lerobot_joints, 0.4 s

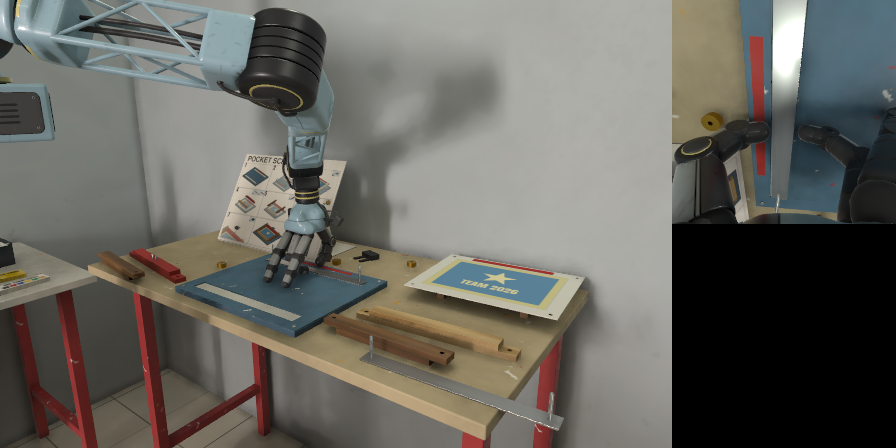R joints 38 97 65 99 75 -65 45, 696 99 20, 4 1 -100, -93 -36 -4, 34, tips 0 -29 158, 30 125 156, 0 28 160, -30 125 157. Torso joints 791. Camera 168 -948 433, 48 84 -25, 86 -50 -2
{"j1.pos": 37.6, "j2.pos": 97.5, "j3.pos": 64.8, "j4.pos": 99.3, "j5.pos": 75.5, "j6.pos": -65.2, "j7.pos": 45.5, "grip.pos": 22, "thumb_x.pos": 0.0, "thumb_y.pos": -29.5, "thumb_z.pos": 157.7, "index_x.pos": 30.3, "index_y.pos": 125.3, "index_z.pos": 156.4, "middle_x.pos": 0.0, "middle_y.pos": 27.7, "middle_z.pos": 160.3, "ring_x.pos": -30.3, "ring_y.pos": 124.7, "ring_z.pos": 156.6, "t1.pos": 790.7}

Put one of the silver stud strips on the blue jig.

{"j1.pos": 37.5, "j2.pos": 97.5, "j3.pos": 65.0, "j4.pos": 98.9, "j5.pos": 75.7, "j6.pos": -64.8, "j7.pos": 44.6, "grip.pos": 23, "thumb_x.pos": 0.0, "thumb_y.pos": -29.6, "thumb_z.pos": 157.6, "index_x.pos": 30.3, "index_y.pos": 124.9, "index_z.pos": 156.7, "middle_x.pos": 0.0, "middle_y.pos": 27.8, "middle_z.pos": 160.5, "ring_x.pos": -30.3, "ring_y.pos": 124.2, "ring_z.pos": 157.2, "t1.pos": 790.6}
